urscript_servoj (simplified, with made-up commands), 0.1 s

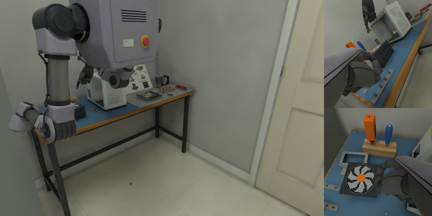R joints 27 -8 91 9 -98 33, 565 -137 973, -26 53 -81, 88 -21 -43, 0, tips 33 78 95, 26 110 121, 5 40 64, -11 38 58, -27 36 55. L joints -6 9 99 65 -58 -67, 440 154 815, 25 -36 -90, -55 71 -44, 0, tips 33 -78 95, 26 -110 121, 5 -40 64, -11 -38 59, -27 -36 54. Torso joints 532. Base. Camera -634 559 1353, 56 -74 -38, -80 -61 1
right: servoj([0.4774, -0.1460, 1.5862, 0.1534, -1.7173, 0.5768])
right: rq_move(255)
right: set_thumb([0.033, 0.078, 0.095])
right: set_index([0.026, 0.110, 0.121])
right: set_middle([0.005, 0.040, 0.064])
right: set_ring([-0.011, 0.038, 0.058])
right: set_little([-0.027, 0.036, 0.055])
left: servoj([-0.1076, 0.1523, 1.7211, 1.1311, -1.0145, -1.1720])
left: rq_move(255)
left: set_thumb([0.033, -0.078, 0.095])
left: set_index([0.026, -0.110, 0.121])
left: set_middle([0.005, -0.040, 0.064])
left: set_ring([-0.011, -0.038, 0.059])
left: set_little([-0.027, -0.036, 0.054])
set_torso([0.532])
set_base([0.000, 0.000, 0.0000])

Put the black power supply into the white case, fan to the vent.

right: servoj([0.5735, -0.1462, 1.3916, 0.1097, -1.7127, 0.6920])
right: set_index([0.026, 0.110, 0.122])
right: set_little([-0.027, 0.035, 0.055])
left: servoj([-0.0259, 0.0461, 1.6419, 1.0438, -0.9308, -1.0686])
left: set_thumb([0.033, -0.078, 0.094])
left: set_index([0.027, -0.109, 0.122])
left: set_middle([0.005, -0.040, 0.065])
left: set_ring([-0.011, -0.037, 0.059])
left: set_little([-0.027, -0.036, 0.055])
set_base([0.000, 0.000, -0.0002])
